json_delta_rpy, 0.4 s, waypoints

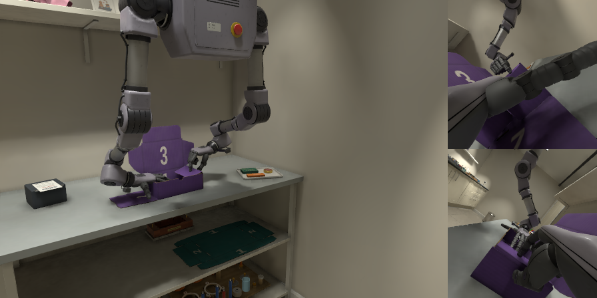R 275 -86 76, -2 49 -87, -5 87 49, 13, tips 14 27 123, 22 67 125, 5 43 70, -11 41 62, -27 38 56. L 268 103 -5, 9 -47 -88, 1 88 -47, 96, tips 122 -1 32, 28 -127 113, 5 -132 118, -18 -127 112, -45 -123 84. Base. Camera -894 579 461, 79 -57 -21, -58 -81 0

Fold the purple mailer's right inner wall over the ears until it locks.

{"right": {"position": {"x": -4.4, "y": -2.9, "z": -15.2}, "rotation": {"roll": -0.1, "pitch": 0.0, "yaw": 0.0}, "grip": 0.08, "thumb": {"thumb_x": 1.3, "thumb_y": 3.7, "thumb_z": -0.4}, "index": {"index_x": -0.6, "index_y": -4.0, "index_z": -0.8}, "middle": {"middle_x": 0.0, "middle_y": 0.0, "middle_z": 0.4}, "little": {"little_x": 0.1, "little_y": 0.0, "little_z": -0.1}}, "left": {"position": {"x": -5.9, "y": 0.9, "z": -7.7}, "rotation": {"roll": -0.5, "pitch": 0.8, "yaw": 0.1}, "thumb": {"thumb_x": -0.1, "thumb_y": 0.8, "thumb_z": -0.5}, "index": {"index_x": -0.4, "index_y": 0.2, "index_z": -0.1}, "middle": {"middle_x": 0.0, "middle_y": -0.8, "middle_z": -0.1}, "ring": {"ring_x": 0.4, "ring_y": 0.1, "ring_z": 0.1}, "little": {"little_x": -0.1, "little_y": 0.0, "little_z": -0.1}}, "base": {"forward": -0.1, "left": 0.2, "turn_left": 0.0}}
